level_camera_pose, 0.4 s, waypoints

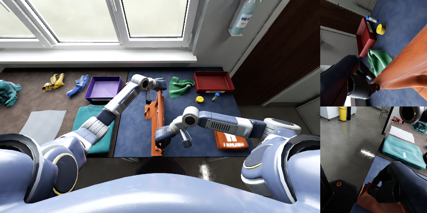R 13 618 112, 0 94 -34, -100 0 -1, 0, tips 16 44 124, 16 58 125, 7 45 63, -10 42 56, -22 42 51. L -2 627 490, -8 88 47, -99 -1 -16, 0, tips 13 -38 125, 17 -52 126, 7 -45 63, -10 -43 56, -22 -42 51. Base. Head 0 60. Camera 777, 0 87 50, 100 0 0
R503654278500594466400500499000t500500500i500500500m500500500r500500500l500500500 L500657373492588547401499484000t500500500i500500500m500500500r500500500l500500500 B500500500 E500500

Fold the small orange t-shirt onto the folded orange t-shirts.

R511654278501594466400500499001t505540474i508462475m500500501 L507656373492588547401499484000t508456473i510544470m500501501
